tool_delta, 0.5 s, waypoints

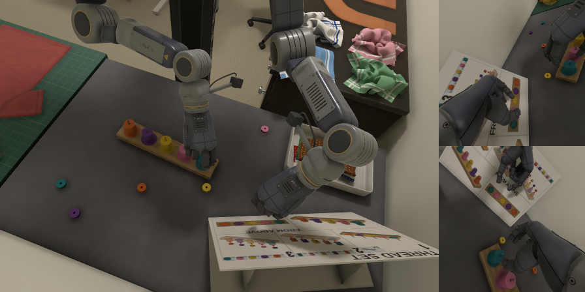R 18 636 334, 0 100 -3, 21 -3 -98, 43, tips 15 18 125, 24 76 126, 6 76 125, -10 40 66, -21 40 59. L 163 593 200, 3 99 10, 84 -8 53, 14, tips 15 -26 125, 15 -67 125, 6 -43 74, -10 -40 66, -21 -39 59. Base. Camera 740, 8 87 49, 100 -9 0

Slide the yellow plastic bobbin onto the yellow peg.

R499529495501502462501t500500500i500501500m500500500r500500500l500500499 L500500500500500500501t500500500i500500500m500500500r500500500l500500500 B500500500
